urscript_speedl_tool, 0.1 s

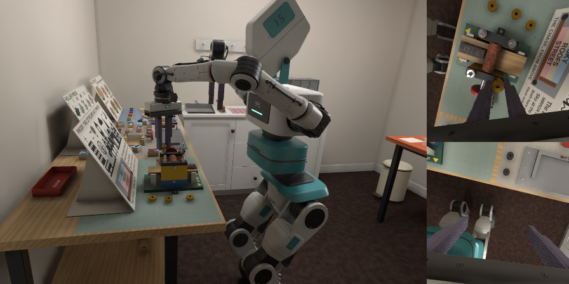R 22 245 1336, 0 100 0, -29 0 96, 128. L -168 350 1007, 0 100 0, -77 0 -64, 25. Base. Camera 1327, 2 31 95, 100 -5 0

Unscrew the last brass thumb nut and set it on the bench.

speedl(in_tool([0.000, 0.000, 0.000, 0.00, 0.00, 0.00]), a=5) # right
rq_move(0) # right
speedl(in_tool([0.000, 0.001, -0.081, 0.00, 0.00, 0.00]), a=5) # left
rq_move(255) # left
set_base([0.000, 0.000, 0.00])
